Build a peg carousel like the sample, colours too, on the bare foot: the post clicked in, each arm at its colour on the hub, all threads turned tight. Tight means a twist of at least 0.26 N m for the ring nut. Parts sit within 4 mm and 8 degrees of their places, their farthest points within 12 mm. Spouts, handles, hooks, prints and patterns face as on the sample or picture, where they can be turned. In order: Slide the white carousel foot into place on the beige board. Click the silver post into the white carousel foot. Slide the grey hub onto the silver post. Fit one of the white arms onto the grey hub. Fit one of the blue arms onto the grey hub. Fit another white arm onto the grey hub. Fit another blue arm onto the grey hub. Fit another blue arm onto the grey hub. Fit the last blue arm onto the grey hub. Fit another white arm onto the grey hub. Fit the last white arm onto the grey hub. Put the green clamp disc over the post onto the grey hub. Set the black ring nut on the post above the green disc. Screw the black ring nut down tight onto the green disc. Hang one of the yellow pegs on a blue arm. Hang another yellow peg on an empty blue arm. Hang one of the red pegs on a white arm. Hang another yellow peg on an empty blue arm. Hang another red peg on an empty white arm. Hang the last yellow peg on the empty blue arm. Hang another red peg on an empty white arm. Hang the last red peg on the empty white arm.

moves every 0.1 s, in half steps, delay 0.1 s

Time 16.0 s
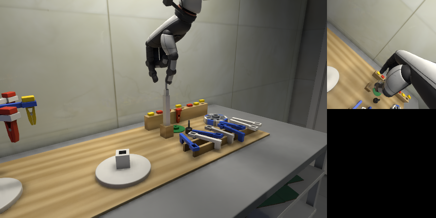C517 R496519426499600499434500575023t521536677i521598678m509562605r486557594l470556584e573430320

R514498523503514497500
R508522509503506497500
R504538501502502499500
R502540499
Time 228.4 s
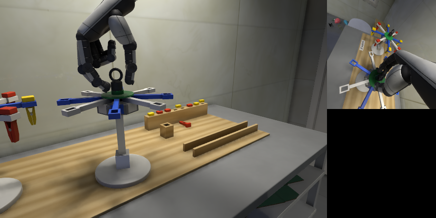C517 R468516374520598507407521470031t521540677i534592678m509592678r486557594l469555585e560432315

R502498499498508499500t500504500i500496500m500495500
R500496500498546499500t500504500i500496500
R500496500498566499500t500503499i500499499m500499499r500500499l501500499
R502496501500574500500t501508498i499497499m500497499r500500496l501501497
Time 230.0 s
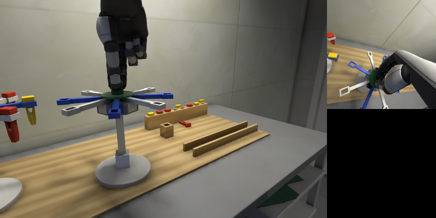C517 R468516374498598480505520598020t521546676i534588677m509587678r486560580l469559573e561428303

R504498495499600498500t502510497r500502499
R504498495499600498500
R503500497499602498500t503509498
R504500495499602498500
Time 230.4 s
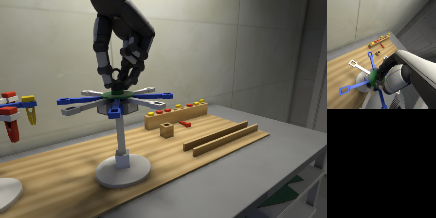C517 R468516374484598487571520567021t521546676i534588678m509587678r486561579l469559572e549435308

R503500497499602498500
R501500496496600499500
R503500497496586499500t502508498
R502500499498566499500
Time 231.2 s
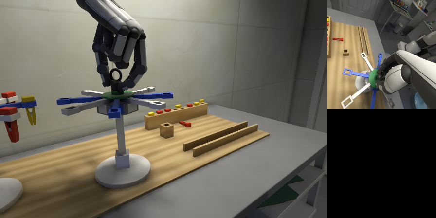C517 R468516374480598503597520486021t521546676i534588678m509587677r486561579l469559572e537449318

Ri499496499
Rt502506499i500497499
R502498501499496502500t501502500i500499500m500498500
R502498501499490502500t500499500i500501500m500501500
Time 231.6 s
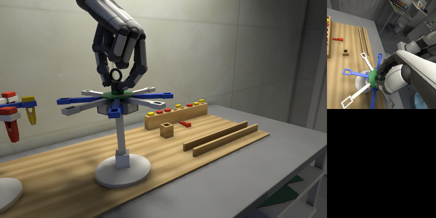C517 R468516374480598503597520487021t521545676i534588678m509587677r486561579l469559572e537449318

R502496501500472500500t500499500
R502492501500450500500t500498500i500502500m500502500
R501488502499424502500t500497500i500502500m500503500
R503486505499404502500t500495500i500504500m500505500r500500501l500500501
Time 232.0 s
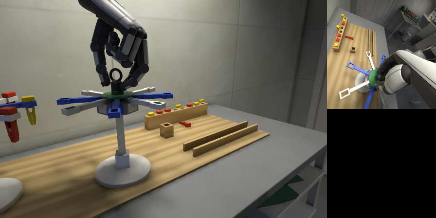C517 R468515374480598495595521523026t521543676i534591678m509590678r486561579l469559572e540444314

R501486504502394501500t500493500i500506500m500509500r500499502l500499502
R501486504502394501500m500507500r500497508l501497507
R499486502501392502500m500503500r500498505l501498504
R499486504501392502500r500496506l501498507
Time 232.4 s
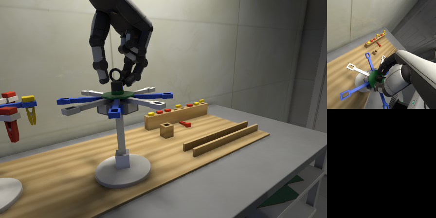C517 R468513375490598481549521585040t521537676i534597678m509598678r486558586l469557578e553433307

R497486503501396502500r500497505l501499506
R498486501501400504500l501499506
R498488499501406504500r500500503
R500488500501416504500r500501502
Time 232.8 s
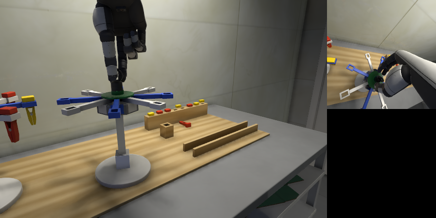C517 R468511375506598480476521595040t521536676i534597678m509597678r486556591l470556584e563427304

R499490498501424504500r500501502
R499494496499428504500r500501502
R497496495499430504500
R497496495499430504500
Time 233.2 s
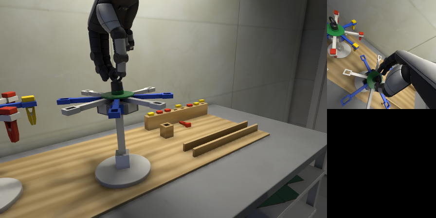C517 R467510375516598486428521566040t521536676i534597678m509597678r486557594l470556585e566427304

R500496494499432504500
R500498492498432501500
R502500492498432501500
R502500494496430501500
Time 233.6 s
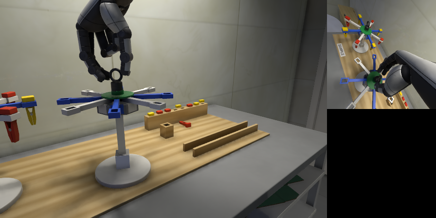C517 R467510374521598497405521521040t521536676i534597678m509597678r486557594l470556585e565428308

R502498492496426501500i500499500
R503498490496422501500t500504500i500494500m500495500
R507498492496420501500
R506498493496418501500t500504500i500494500m500495500
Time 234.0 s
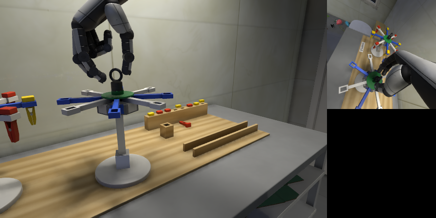C517 R467510373519598509409521465033t521539676i534592678m509593678r486557594l470556585e559433316

R506500493496418499500t500504500m500496500
R508500494497416497500
R508500494497420497500i499498499
R508498494496428499500t501509497i499495498m500496498r500501497l500500497
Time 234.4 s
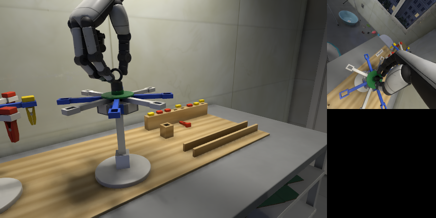C517 R468510373510598519447521418025t521543676i534589678m509590678r486557594l470556585e551441323

R507498496497450497500t500501500i500499500m500499500r500501500l501500500
R505498497497478497500t500505499i500498500m500498499r500500498l500500499
Rt500508498i500497499m500496499r500500496l500501497
Rt500498501i500503500m500501501r500500501l500500501
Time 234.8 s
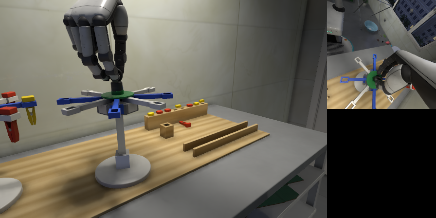C517 R468510373506598519468520408012t522551674i533584677m509585676r486557590l470556581e547445325

hold
Rt499492502
Rt500497501
R504498499t500499500
hold
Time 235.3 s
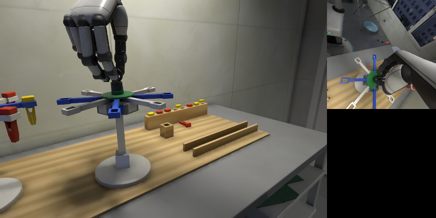C517 R468510373507598519467520408024t521544677i533589678m509589678r486557594l470556585e547445325

hold
hold
R504498499500482500500t500505500i500497500m500495500
R505498497500468500500
R503500497500476500500i500496500m500495500
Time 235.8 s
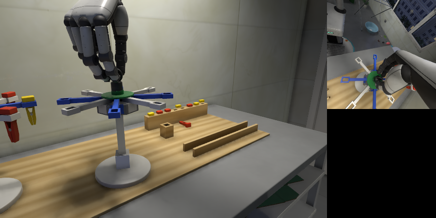C517 R468510373505598520475520405020t521546676i533588678m509586678r486557594l470556585e545447326

Rt500504500i500496500m500495500
R502498499t500504500i500496500m500495500
Rt500504500i500496500m500494500
Rt500504500i500496500m500494500
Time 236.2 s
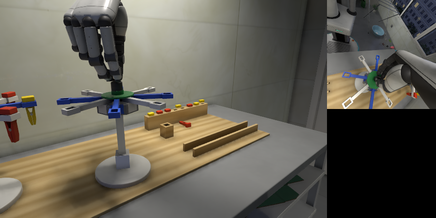C517 R468510373504598520482520404009t522551676i533583678m509580678r486557594l470556585e545447326

Rt500504500i500496500m500498499
Rt500499500i500496500m500500499
Ri500496500
Ri500495500
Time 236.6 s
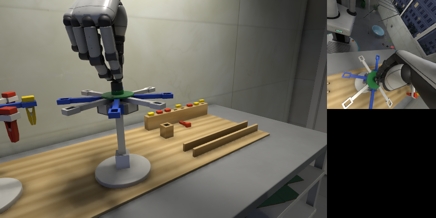C517 R468510373504598520482520404005t522552677i534578678m509578678r486557594l470556585e545448326

Rt500509498i499497499m499496499l500500499
Rt502524492i498491496m499489495r500500496l500501497
Rt504537484i496484492m499483491l501500496
Rt505538483i496482492m499482490r500500496l501501496
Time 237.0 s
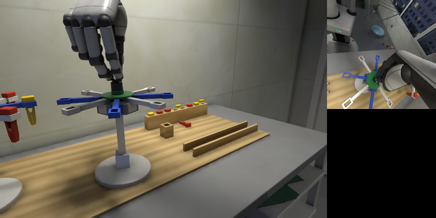C517 R468510373504598520482520404000t522555676i534577678m509577678r486557591l470556582e545448327

Ri496482492m498482490r499500496l501501496
Rt504537483r499500496
Rr500501496l500501497
Rr500501496l500501497
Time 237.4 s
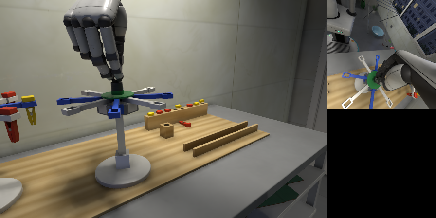C517 R468510373504598519482519404000t522556676i534576677m511576677r486557586l470557578e544448327

hold
Rr500501496l500501497
hold
R504494499
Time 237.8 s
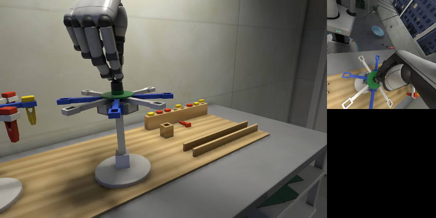C517 R468510373504598519482519403000t522556676i534576677m511576677r486559582l469559574e544448327

Rt505537483r499502498l500501498
hold
hold
R502500499504524499500
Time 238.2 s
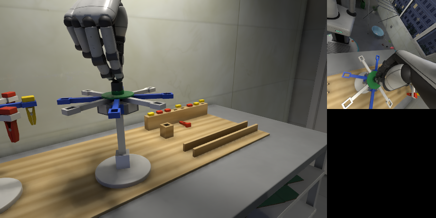C517 R468510373504598519482519403000t522556676i534576677m511576677r486560579l469560572e545448327

R499504498504550499500
R498508499502568499500
R498512501502578501500
R499516502504582501500
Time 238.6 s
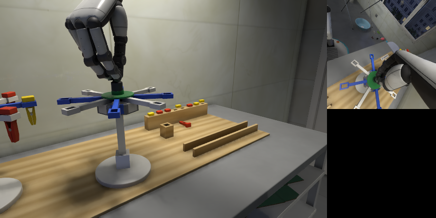C517 R468511373513598515440520422000t522556676i533576677m511575676r486560579l469560572e551441323

R499520502504586501500
R499520502504588499500
R501520502502584499500
R503520503502580499500
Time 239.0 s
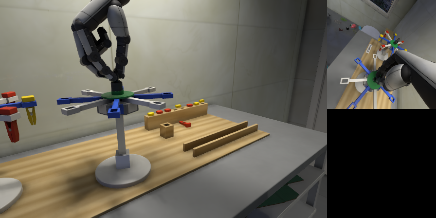C517 R467511374519598504406520473000t521555676i533575677m511575676r486560579l469560572e560433316

R503518503502576499500
R503518503503574497500
R504518501503570497500
R506518502503568497500
